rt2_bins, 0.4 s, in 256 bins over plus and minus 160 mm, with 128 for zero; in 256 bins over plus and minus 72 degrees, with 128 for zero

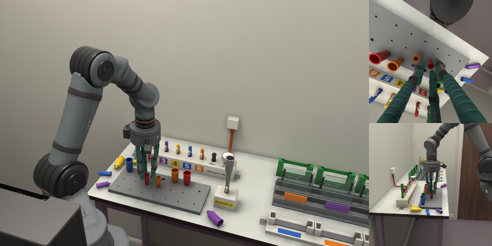R 478 20 885, 0 0 -100, -95 32 0, 29. Base. Camera -390 -394 1641, 82 27 -50, 32 -95 2

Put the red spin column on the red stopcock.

0 128 127 117 128 128 128 240 128 128 128
